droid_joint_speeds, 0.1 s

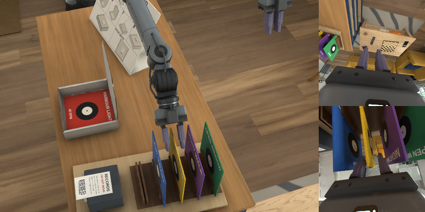R joints 21 -5 -5 49 12 -21 2, 674 -201 184, 76 -8 -64, 10 99 0, 36. L joints -10 -3 3 121 -22 -92 18, 428 227 341, 34 0 -94, 0 100 0, 23. Torso joints 770. Base. Camera 1217 -434 1181, -57 19 -80, 31 95 1

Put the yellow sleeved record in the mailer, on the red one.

[0.00, 0.00, 0.00, 0.00, 0.00, 0.00, 0.00, 1.00, 0.00, 0.00, 0.00, 0.00, 0.00, 0.00, 0.00, 0.75, 0.000, 0.000, 0.000, 0.00]
